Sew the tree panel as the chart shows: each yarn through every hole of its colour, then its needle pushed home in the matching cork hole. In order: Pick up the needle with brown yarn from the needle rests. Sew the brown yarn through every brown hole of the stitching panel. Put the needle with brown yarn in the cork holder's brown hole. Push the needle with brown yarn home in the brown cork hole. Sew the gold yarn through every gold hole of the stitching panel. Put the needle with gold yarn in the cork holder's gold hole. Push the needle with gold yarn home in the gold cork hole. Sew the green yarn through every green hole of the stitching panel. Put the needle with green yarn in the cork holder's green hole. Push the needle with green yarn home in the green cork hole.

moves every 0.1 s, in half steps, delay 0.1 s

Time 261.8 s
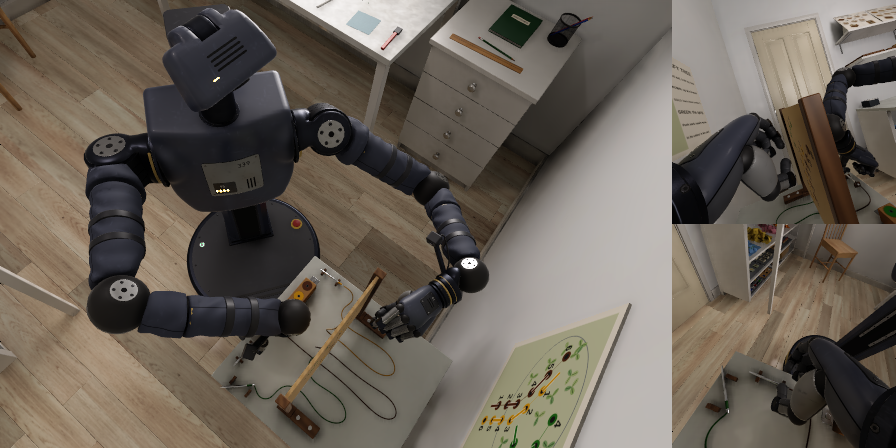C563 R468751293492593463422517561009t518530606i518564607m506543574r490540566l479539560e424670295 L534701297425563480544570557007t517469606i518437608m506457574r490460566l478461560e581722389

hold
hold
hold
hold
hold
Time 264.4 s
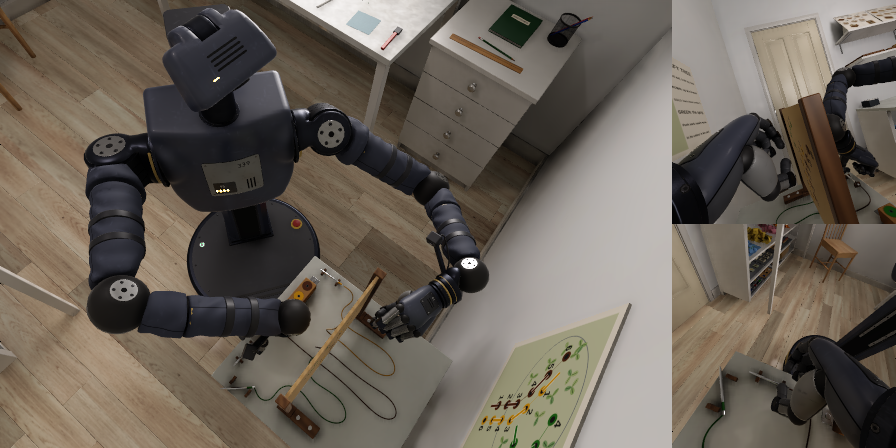C563 R468751293492593463422517561009t518530606i518564607m506543574r490540566l479539560e424670295 L534701297425563480544570557007t517469606i518437608m506457574r490460566l478461560e581722389

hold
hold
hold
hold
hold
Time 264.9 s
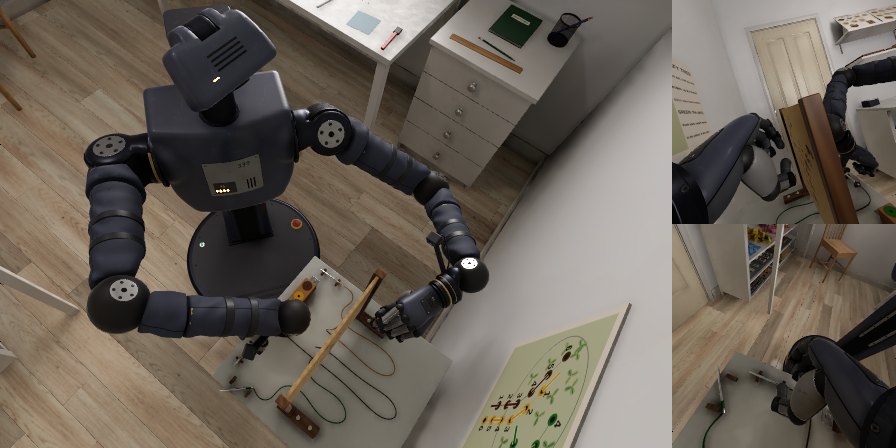C563 R468751293492593463422517561009t518530606i518564607m506543574r490540566l479539560e424670295 L534701297425563480544570557007t517469606i518437608m506457574r490460566l478461560e581722389

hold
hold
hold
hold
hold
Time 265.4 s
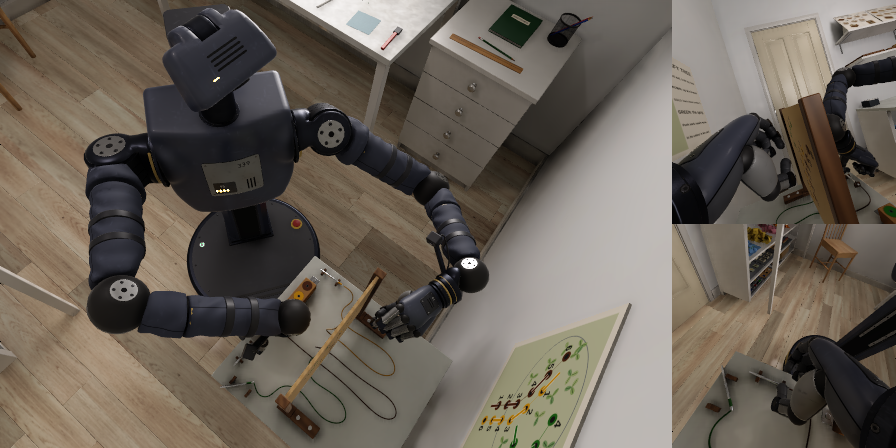C563 R468751293492593463422517561009t518530606i518564607m506543574r490540566l479539560e424670295 L534701297425563480544570557007t517469606i518437608m506457574r490460566l478461560e581722389

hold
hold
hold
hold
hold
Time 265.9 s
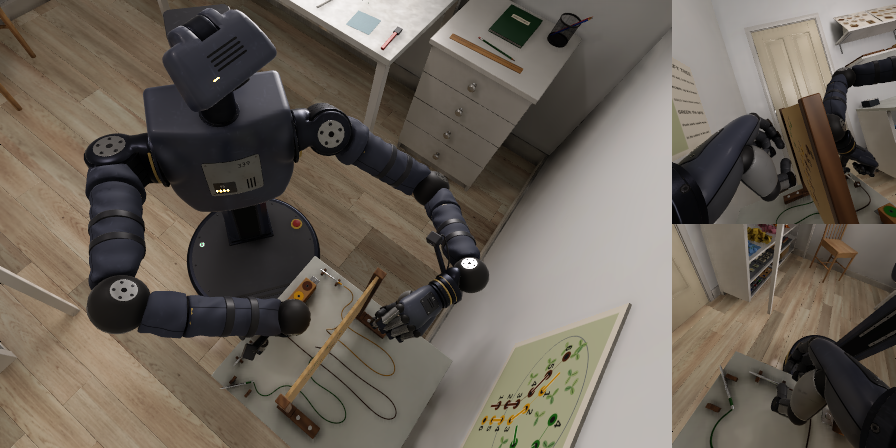C563 R468751293492593463422517561009t518530606i518564607m506543574r490540566l479539560e424670295 L534701297425563480544570557007t517469606i518437608m506457574r490460566l478461560e581722389

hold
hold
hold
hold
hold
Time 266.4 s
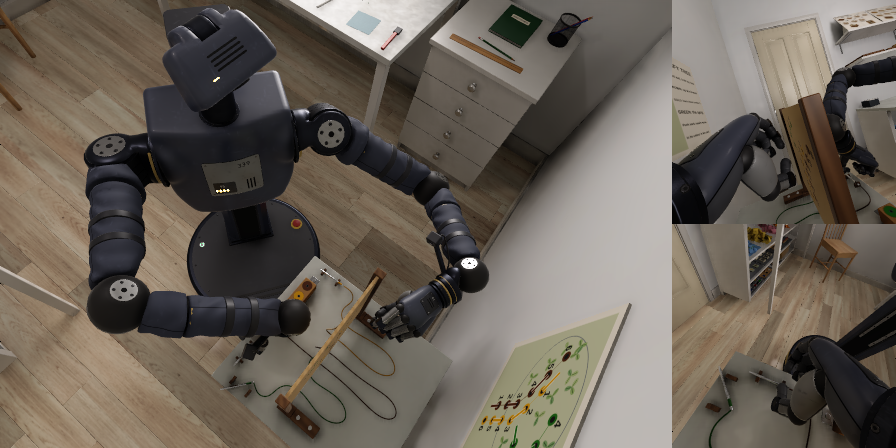C563 R468751293492593463422517561009t518530606i518564607m506543574r490540566l479539560e424670295 L534701297425563480544570557007t517469606i518437608m506457574r490460566l478461560e581722389

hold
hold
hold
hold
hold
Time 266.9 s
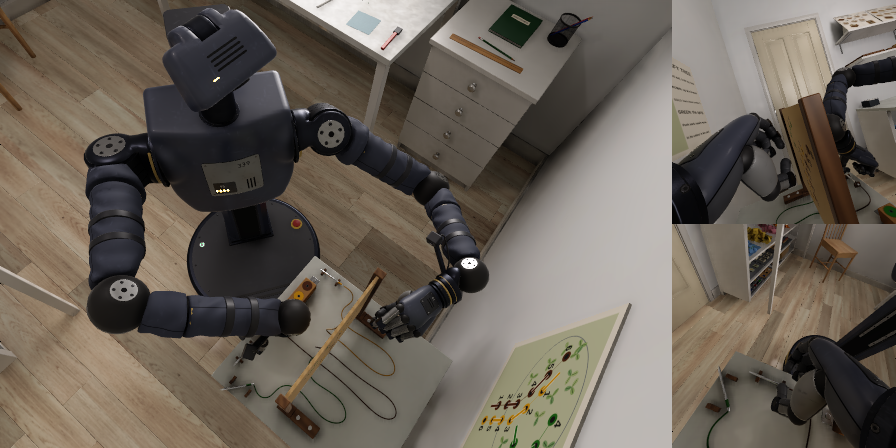C563 R468751293492593463422517561009t518530606i518564607m506543574r490540566l479539560e424670295 L534701297425563480544570557007t517469606i518437608m506457574r490460566l478461560e581722389

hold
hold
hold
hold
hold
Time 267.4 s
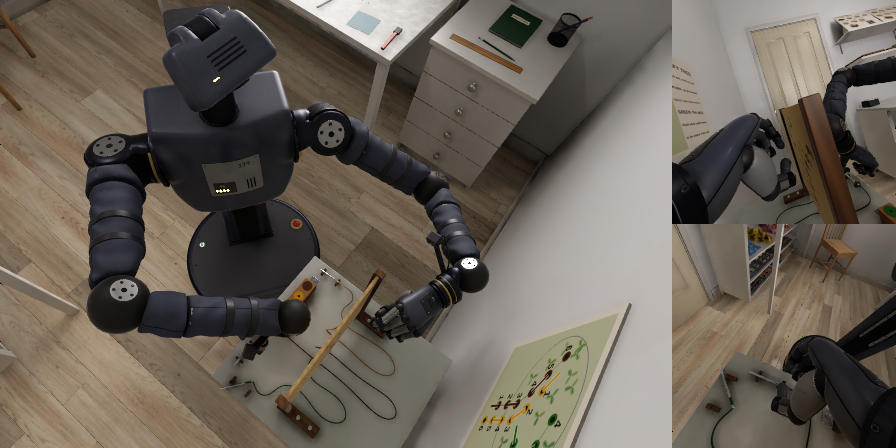C563 R468751294492593463422517561009t518530606i518564607m506543574r490540566l479539560e424670295 L534701297425563480544570557007t517469606i518437608m506457574r490460566l478461560e581722389

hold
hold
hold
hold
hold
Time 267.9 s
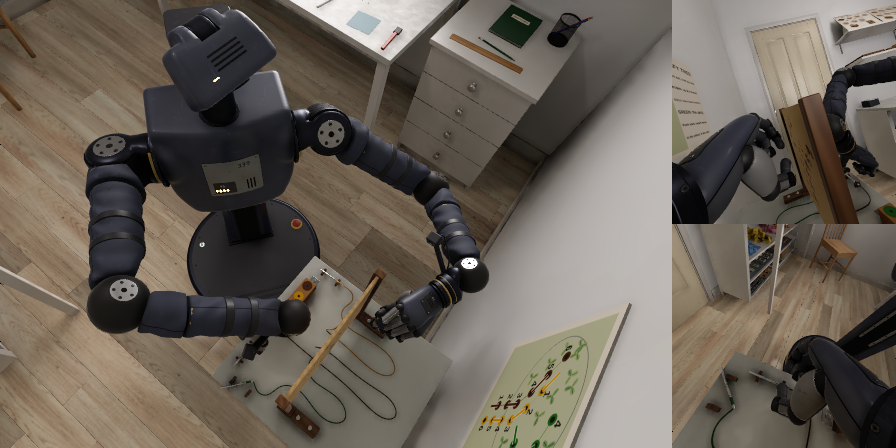C563 R468751293492593463422517561009t518530606i518564607m506543574r490540566l479539560e424670295 L534701297425563480544570557007t517469606i518437608m506457574r490460566l478461560e581722389

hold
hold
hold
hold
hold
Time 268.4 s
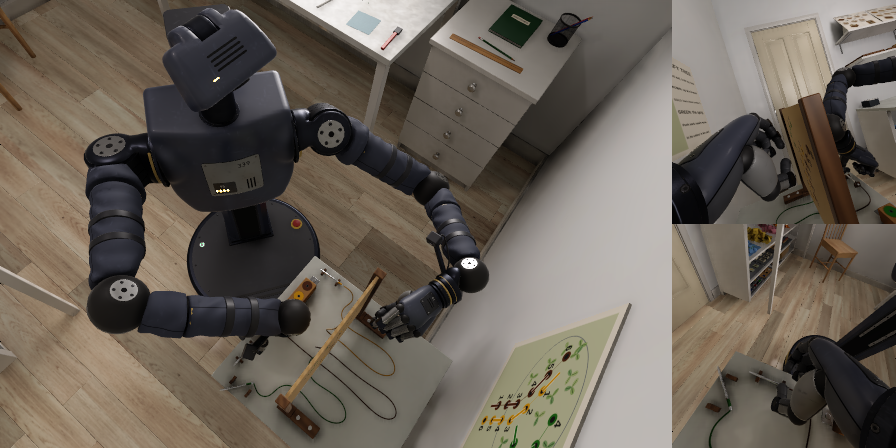C563 R468751294492593463422517561009t518530606i518564607m506543574r490540566l479539560e424670295 L534701297425563480544570557007t517469606i518437608m506457574r490460566l478461560e581722389

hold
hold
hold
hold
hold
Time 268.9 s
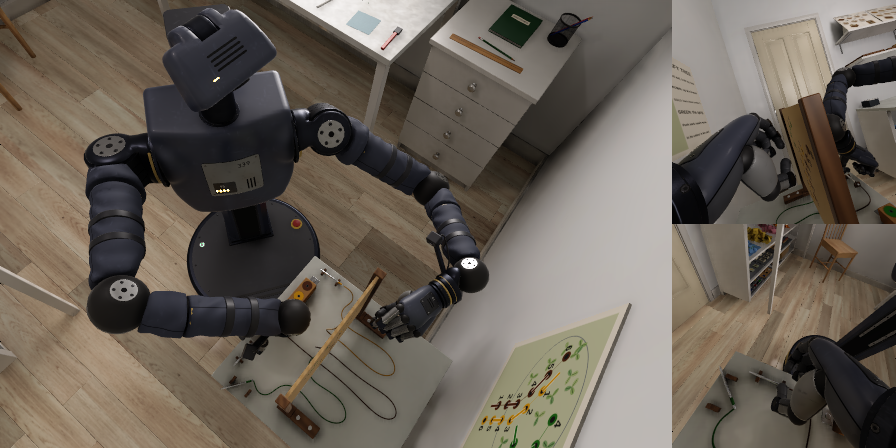C563 R468751293492593463422517561009t518530606i518564607m506543574r490540566l479539560e424670295 L534701297425563480544570557007t517469606i518437608m506457574r490460566l478461560e581722389

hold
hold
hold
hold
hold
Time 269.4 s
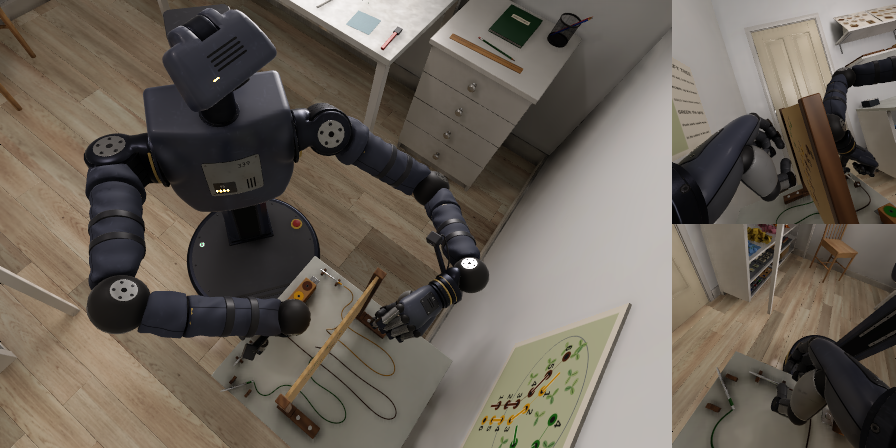C563 R468751293492593463422517561009t518530606i518564607m506543574r490540566l479539560e424670295 L534701297425563480544570557007t517469606i518437608m506457574r490460566l478461560e581722389

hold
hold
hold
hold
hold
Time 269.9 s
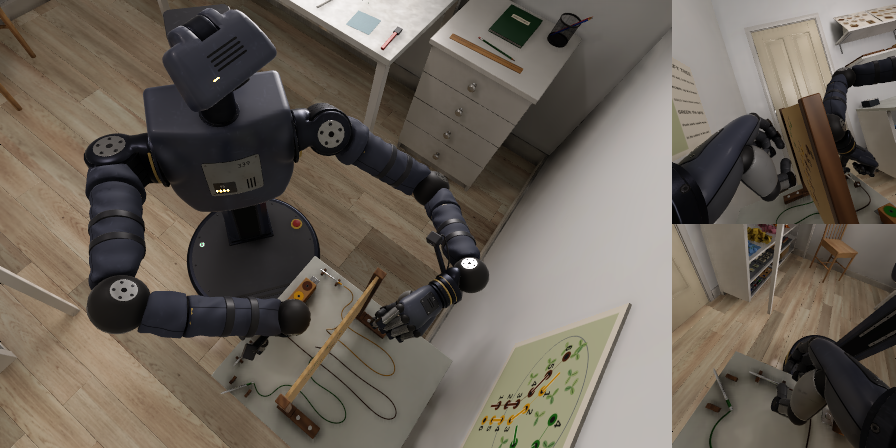C563 R468751293492593463422517561009t518530606i518564607m506543574r490540566l479539560e424670295 L534701297425563480544570557007t517469606i518437608m506457574r490460566l478461560e581722389

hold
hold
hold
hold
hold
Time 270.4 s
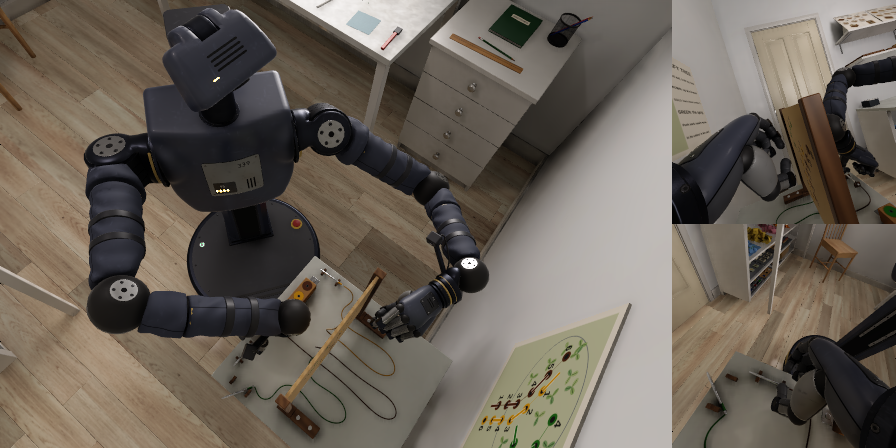C563 R468751293492593463422517561009t518530606i518564607m506543574r490540566l479539560e424670295 L534701297425563480544570557007t517469606i518437608m506457574r490460566l478461560e581722389

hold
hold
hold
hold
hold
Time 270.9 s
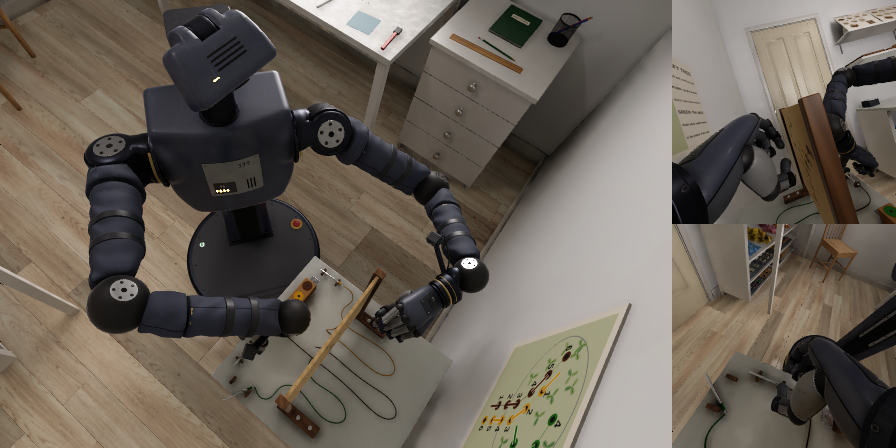C563 R468751293492593463422517561009t518530606i518564607m506543574r490540566l479539560e424670295 L534701297425563480544570557007t517469606i518437608m506457574r490460566l478461560e581722389

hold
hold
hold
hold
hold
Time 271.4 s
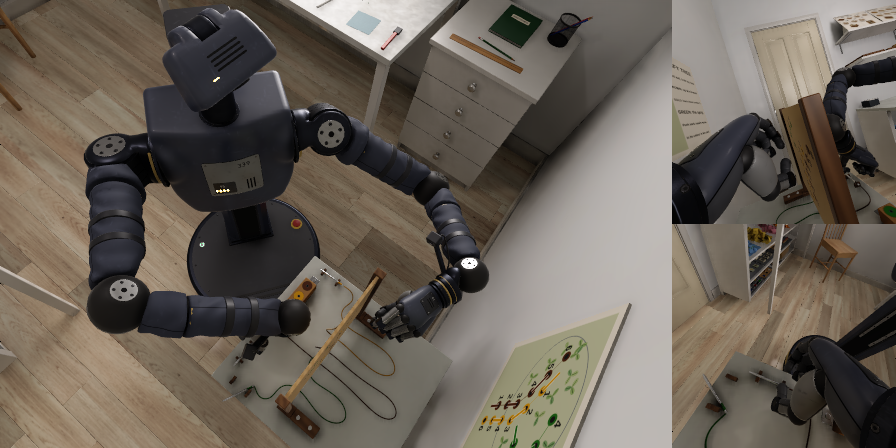C563 R468751293492593463422517561009t518530606i518564607m506543574r490540566l479539560e424670295 L534701297425563480544570557007t517469606i518437608m506457574r490460566l478461560e581722389

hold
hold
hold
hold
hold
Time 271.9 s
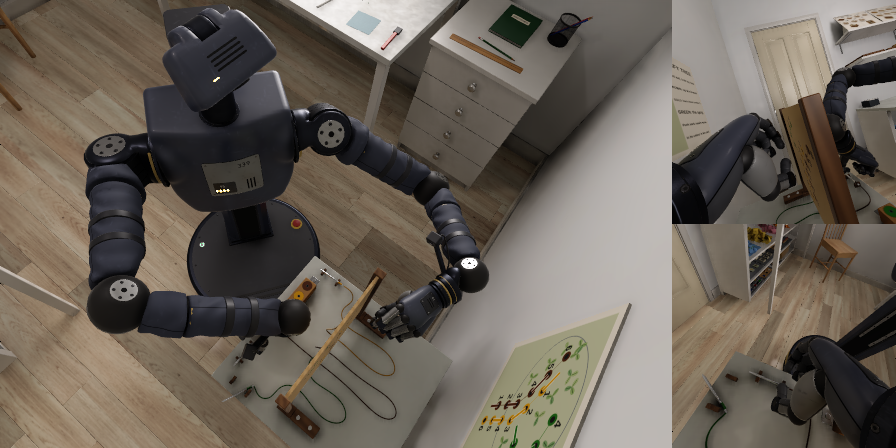C563 R468751293492593463422517561009t518530606i518564607m506543574r490540566l479539560e424670295 L534701297425563480544570557007t517469606i518437608m506457574r490460566l478461560e581722389

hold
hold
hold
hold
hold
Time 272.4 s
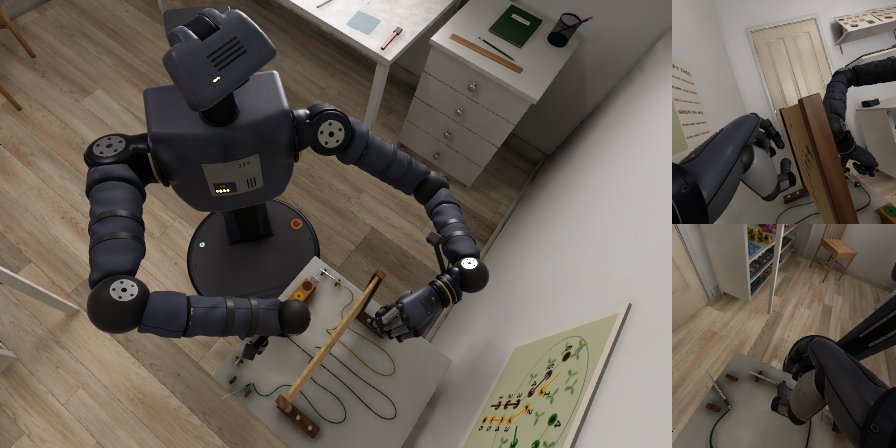C563 R468751293492593463422517561009t518530606i518564607m506543574r490540566l479539560e424670295 L534701297425563480544570557007t517469606i518437608m506457574r490460566l478461560e581722389

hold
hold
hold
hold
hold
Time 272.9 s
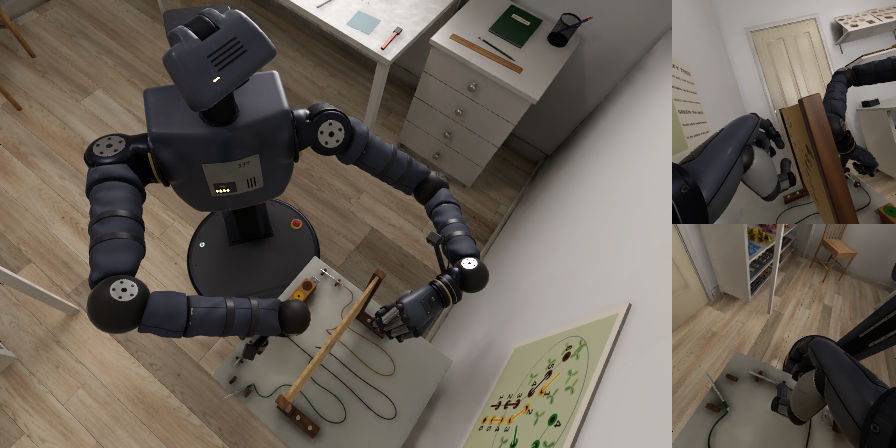C563 R468751294492593463422517561009t518530606i518564607m506543574r490540566l479539560e424670295 L534701297425563480544570557007t517469606i518437608m506457574r490460566l478461560e581722389

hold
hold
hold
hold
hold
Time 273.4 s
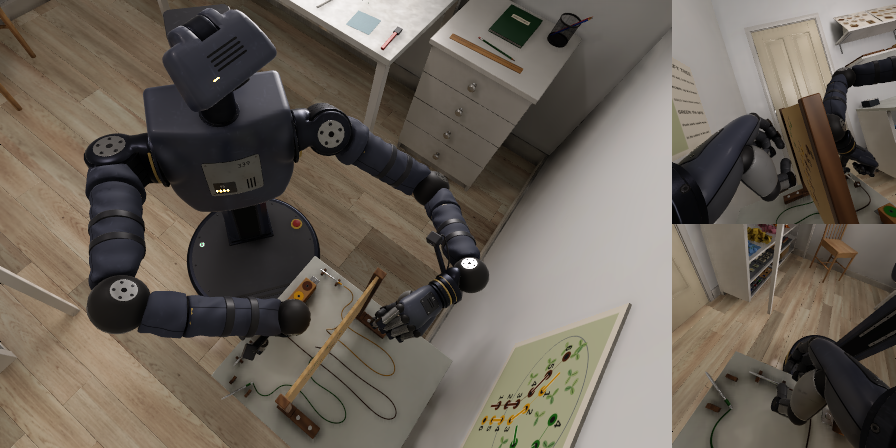C563 R468751293492593463422517561009t518530606i518564607m506543574r490540566l479539560e424670295 L534701297425563480544570557007t517469606i518437608m506457574r490460566l478461560e581722389

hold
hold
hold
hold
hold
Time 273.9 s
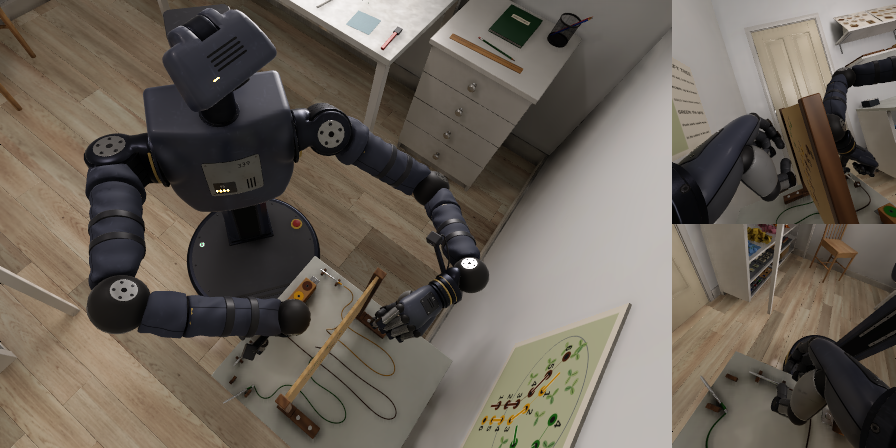C563 R468751293492593463422517561009t518530606i518564607m506543574r490540566l479539560e424670295 L534701297425563480544570557007t517469606i518437608m506457574r490460566l478461560e581722389

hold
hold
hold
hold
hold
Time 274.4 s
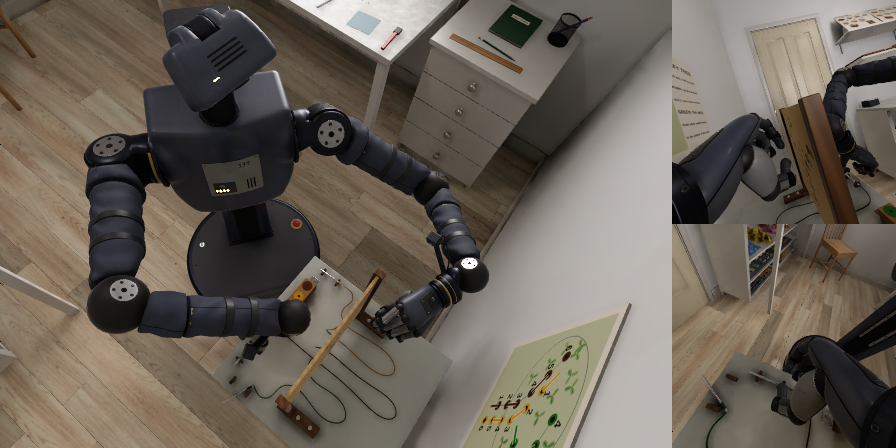C563 R468751293492593463422517561009t518530606i518564607m506543574r490540566l479539560e424670295 L534701297425563480544570557007t517469606i518437608m506457574r490460566l478461560e581722389

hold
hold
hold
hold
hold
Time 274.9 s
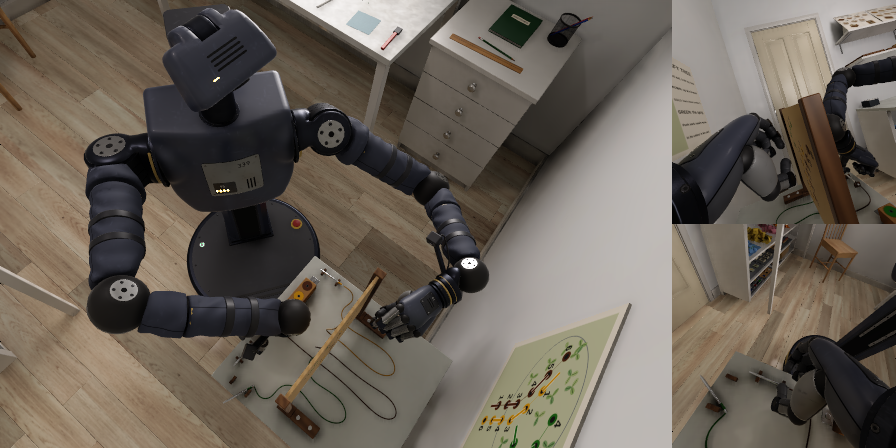C563 R468751293492593463422517561009t518530606i518564607m506543574r490540566l479539560e424670295 L534701297425563480544570557007t517469606i518437608m506457574r490460566l478461560e581722389

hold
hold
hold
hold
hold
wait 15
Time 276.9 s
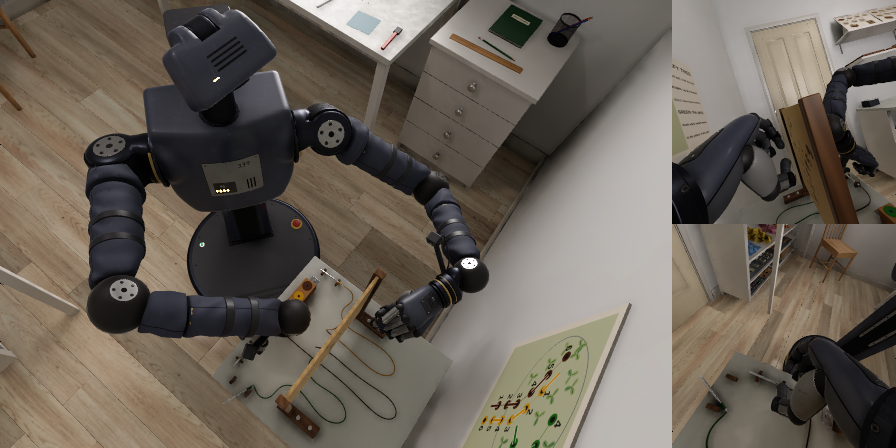C563 R468751293492593463422517561009t518530606i518564607m506543574r490540566l479539560e424670295 L534701297425563480544570557007t517469606i518437608m506457574r490460566l478461560e581722389

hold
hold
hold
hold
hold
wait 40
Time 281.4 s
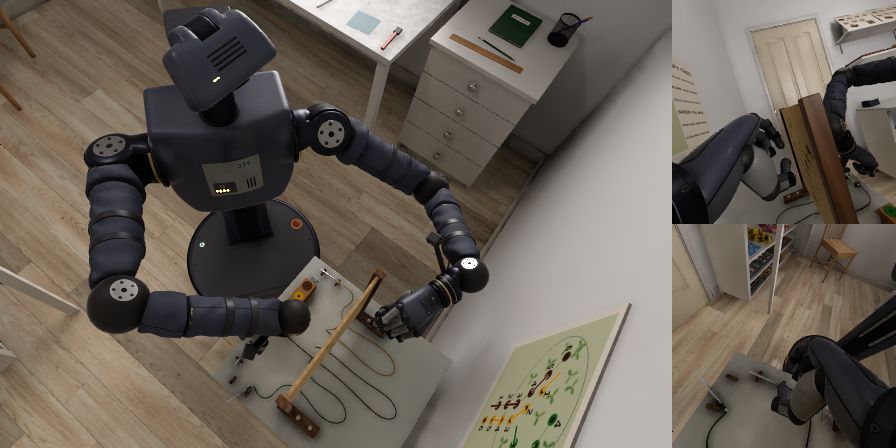C563 R468751293492593463422517561009t518530606i518564607m506543574r490540566l479539560e424670295 L534701297425563480544570557007t517469606i518437608m506457574r490460566l478461560e581722389

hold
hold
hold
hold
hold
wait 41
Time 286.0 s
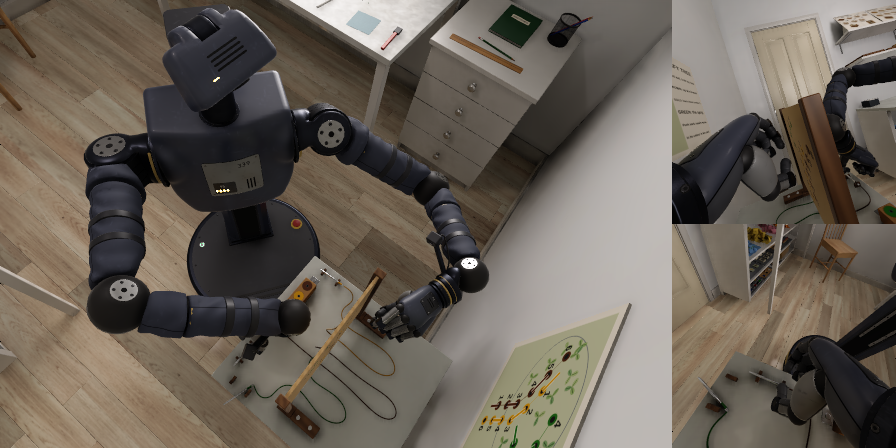C563 R468751293492593463422517561009t518530606i518564607m506543574r490540566l479539560e424670295 L534701297425563480544570557007t517469606i518437608m506457574r490460566l478461560e581722389

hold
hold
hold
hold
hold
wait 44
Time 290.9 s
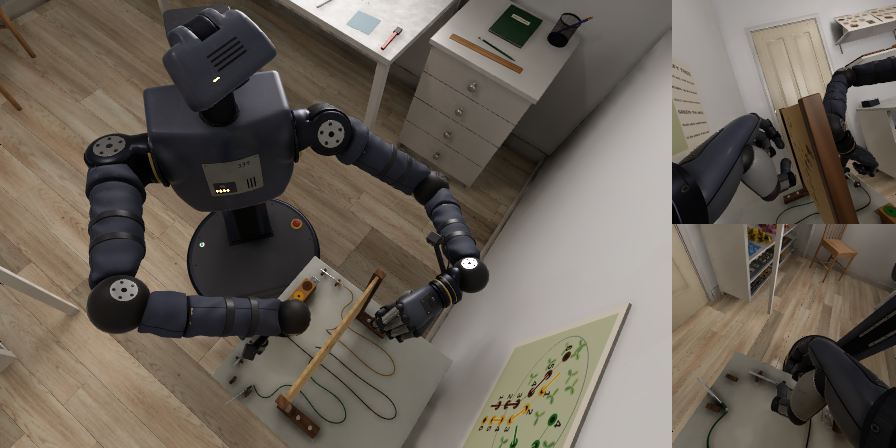C563 R468751293492593463422517561009t518530606i518564607m506543574r490540566l479539560e424670295 L534701297425563480544570557007t517469606i518437608m506457574r490460566l478461560e581722389

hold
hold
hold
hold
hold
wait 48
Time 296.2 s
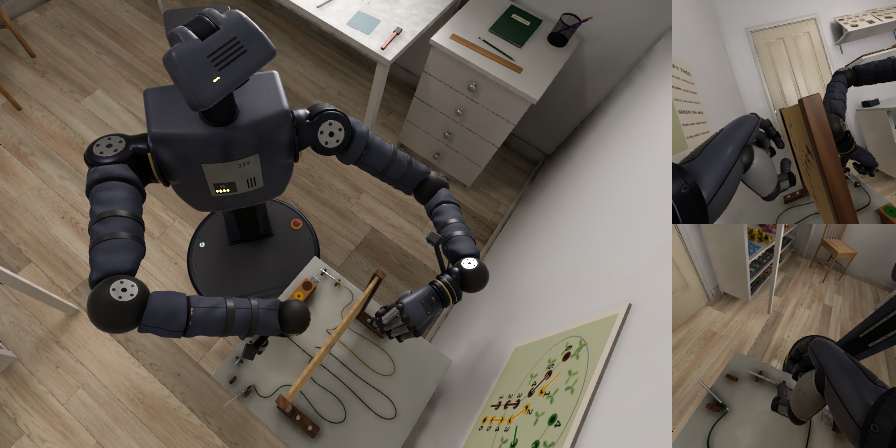C563 R468751293492593463422517561009t518530606i518564607m506543574r490540566l479539560e424670295 L534701297425563480544570557007t517469606i518437608m506457574r490460566l478461560e581722389

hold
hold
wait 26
R498500502500498500500
R498502502
R498502500500498500500
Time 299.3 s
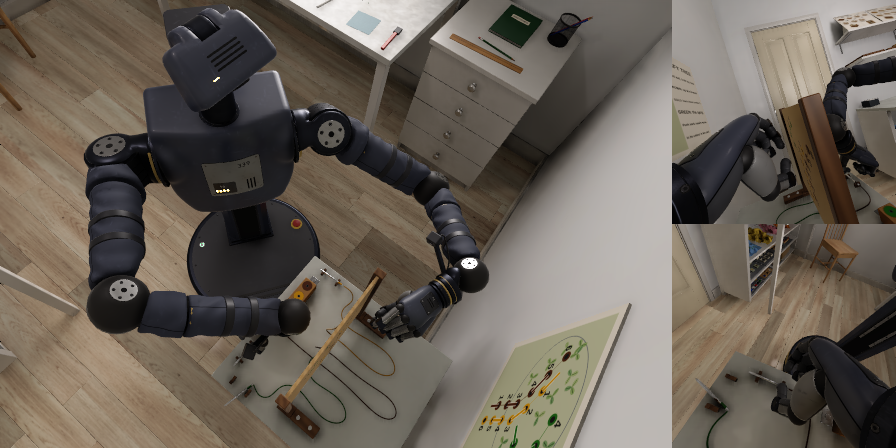C563 R467751294492593463422517560009t518530606i518564607m506543574r490540566l479539560e424670295 L534701297425563480544570557007t517469606i518437608m506457574r490460566l478461560e581722389

hold
hold
hold
hold
hold
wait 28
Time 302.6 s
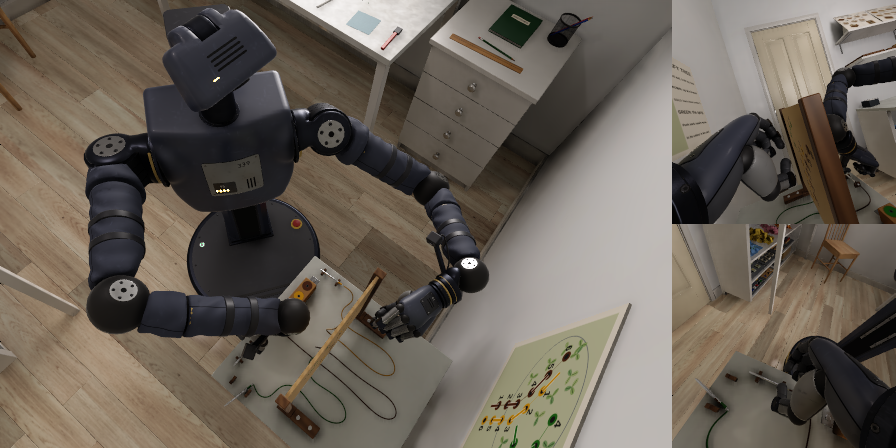C563 R467752294492593463421517559009t518530606i518564607m506543574r490540566l479539560e424670295 L534701297425563480544570557007t517469606i518437608m506457574r490460566l478461560e581722389

hold
hold
hold
hold
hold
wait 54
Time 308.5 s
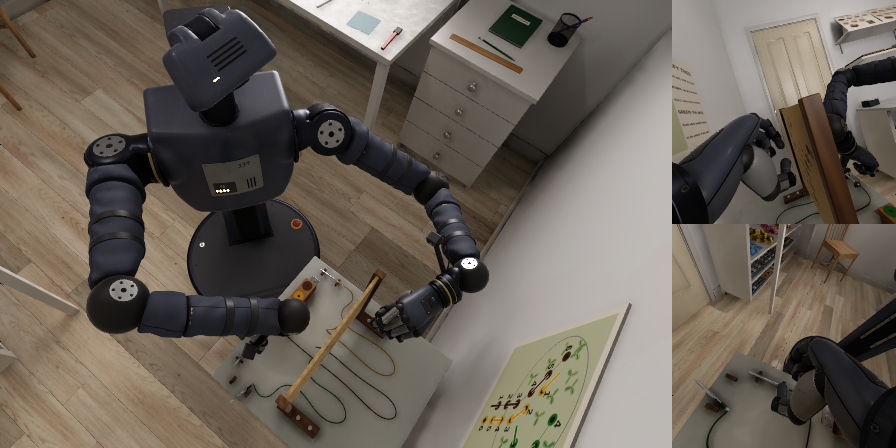C563 R467752294492593463421517559009t518530606i518564607m506543574r490540566l479539560e424670295 L534701297425563480544570557007t517469606i518437608m506457574r490460566l478461560e581722389

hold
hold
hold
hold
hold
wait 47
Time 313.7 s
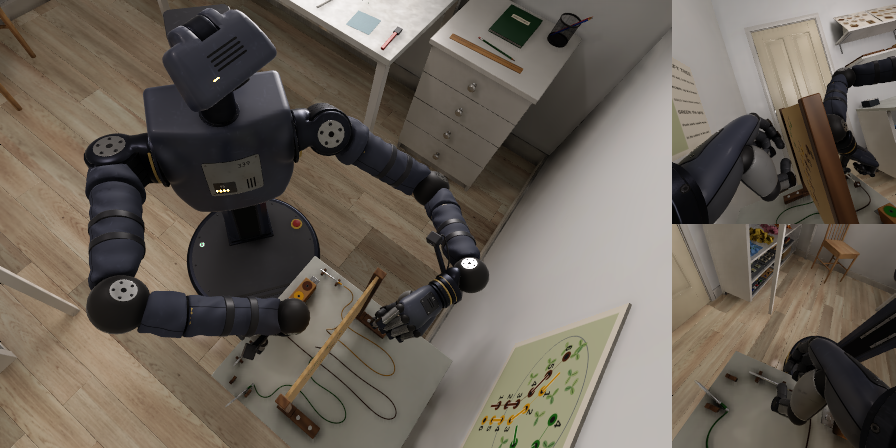C563 R467752294492593463421517559009t518530606i518564607m506543574r490540566l479539560e424670295 L534701297425563480544570557007t517469606i518437608m506457574r490460566l478461560e581722389

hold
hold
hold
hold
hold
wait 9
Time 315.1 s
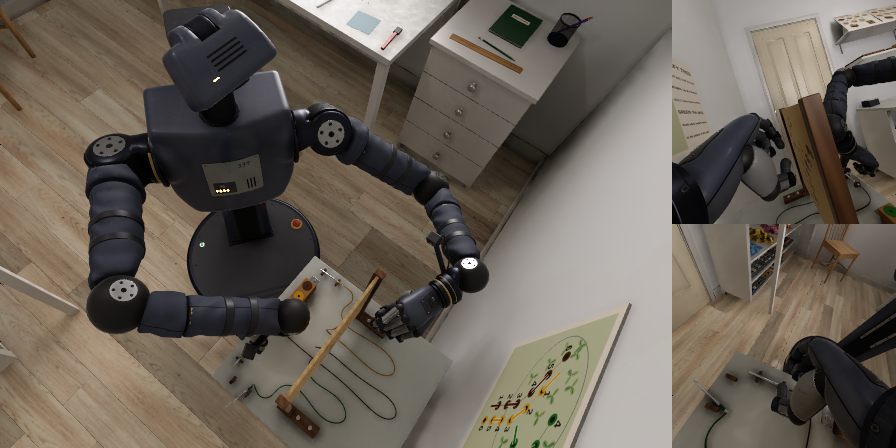C563 R467752294492593463421517559009t518530606i518564607m506543574r490540566l479539560e424670295 L534701297425563480544570557007t517469606i518437608m506457574r490460566l478461560e581722389

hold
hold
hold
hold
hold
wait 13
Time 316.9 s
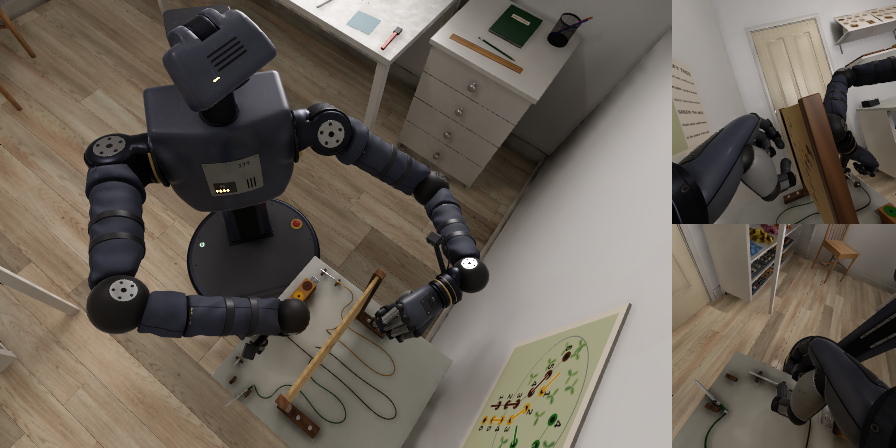C563 R467752294492593463421517559009t518530606i518564607m506543574r490540566l479539560e424670295 L534701297425563480544570557007t517469606i518437608m506457574r490460566l478461560e581722389

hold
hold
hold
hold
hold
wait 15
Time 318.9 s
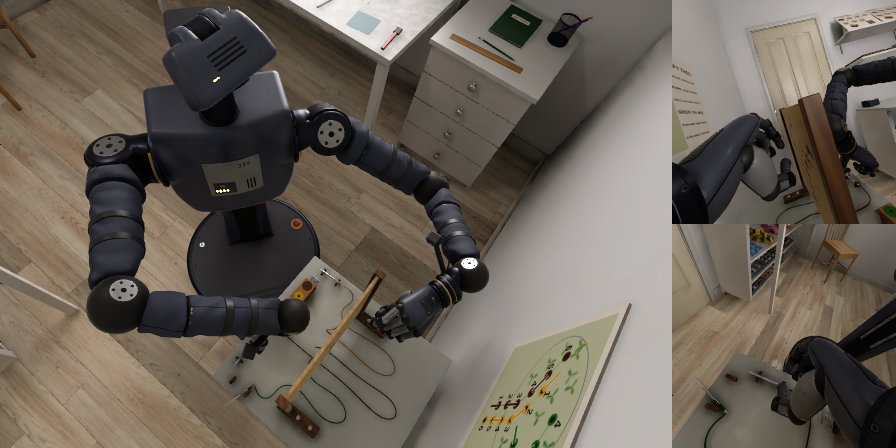C563 R467752294492593463421517559009t518530606i518564607m506543574r490540566l479539560e424670295 L534701297425563480544570557007t517469606i518437608m506457574r490460566l478461560e581722389

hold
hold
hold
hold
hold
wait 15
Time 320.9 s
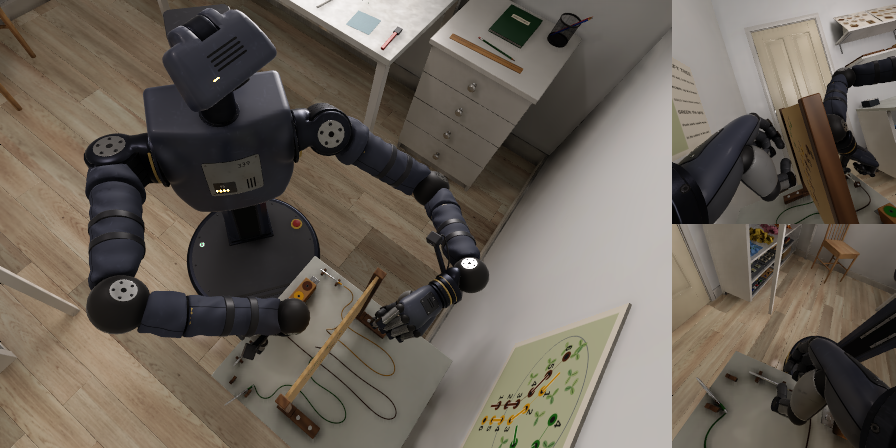C563 R467752294492593463421517559009t518530606i518564607m506543574r490540566l479539560e424670295 L534701297425563480544570557007t517469606i518437608m506457574r490460566l478461560e581722389

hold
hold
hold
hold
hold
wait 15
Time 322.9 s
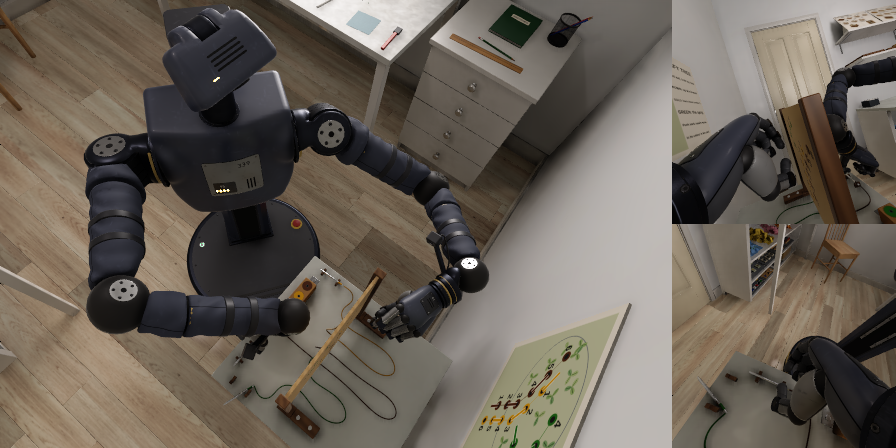C563 R467752294492593463421517559009t518530606i518564607m506543574r490540566l479539560e424670295 L534701297425563480544570557007t517469606i518437608m506457574r490460566l478461560e581722389

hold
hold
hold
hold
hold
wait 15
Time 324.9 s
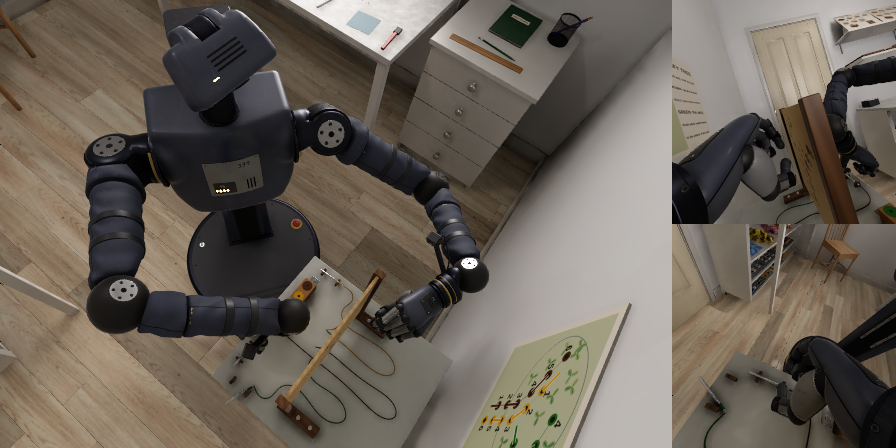C563 R467752294492593463421517559009t518530606i518564607m506543574r490540566l479539560e424670295 L534701297425563480544570557007t517469606i518437608m506457574r490460566l478461560e581722389

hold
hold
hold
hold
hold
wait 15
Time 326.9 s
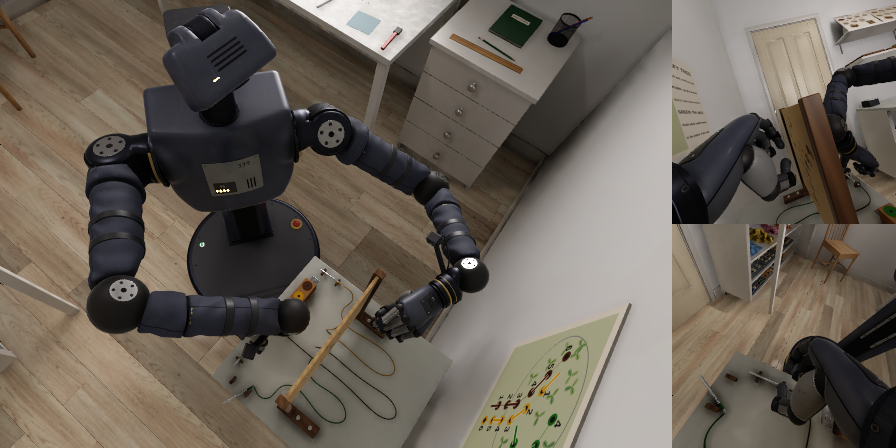C563 R467752294492593463421517559009t518530606i518564607m506543574r490540566l479539560e424670295 L534701297425563480544570557007t517469606i518437608m506457574r490460566l478461560e581722389

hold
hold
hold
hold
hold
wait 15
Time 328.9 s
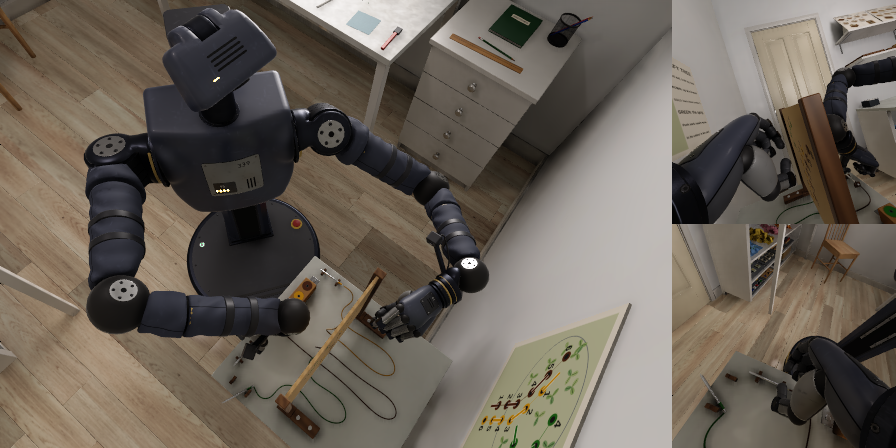C563 R467752294492593463421517559009t518530606i518564607m506543574r490540566l479539560e424670295 L534701297425563480544570557007t517469606i518437608m506457574r490460566l478461560e581722389

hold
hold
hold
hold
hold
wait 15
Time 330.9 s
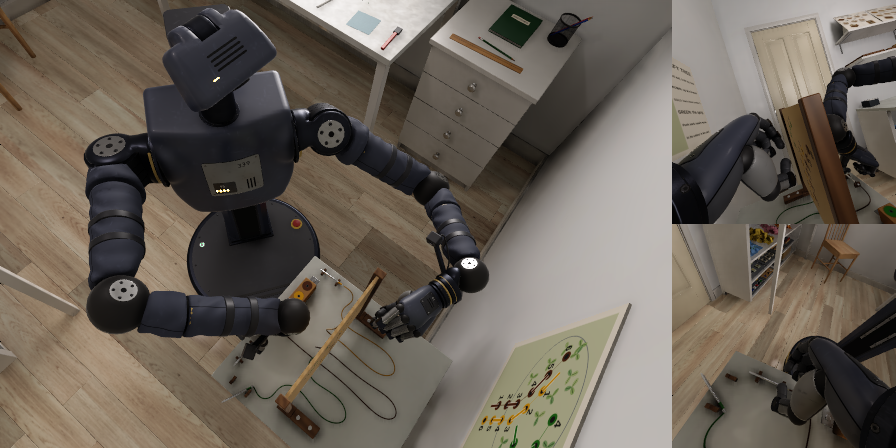C563 R467752294492593463421517559009t518530606i518564607m506543574r490540566l479539560e424670295 L534701297425563480544570557007t517469606i518437608m506457574r490460566l478461560e581722389

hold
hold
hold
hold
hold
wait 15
